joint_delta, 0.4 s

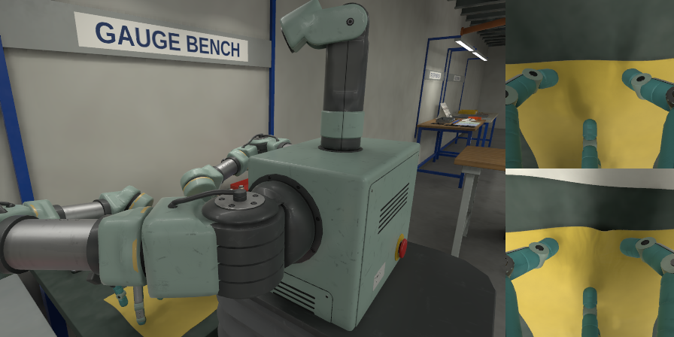R joints 88 16 -100 112 -126 97 99, 402 -16 893, 0 0 -100, -85 53 -1, 73, tips 0 -45 146, 38 22 146, -38 22 146. L joints 89 41 -103 124 -127 95 83, 399 167 893, 0 0 -100, 89 46 0, 75, tips 0 47 146, 39 -23 147, -39 -22 147. Torso joints 374. Base. Camera -167 452 1372, 62 -74 -26, -77 -64 0

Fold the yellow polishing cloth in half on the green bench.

R511494493504512491440504t500499500i502501500m498501500 L511498492506509493439501t500501500i501499500m499499500 B500500500
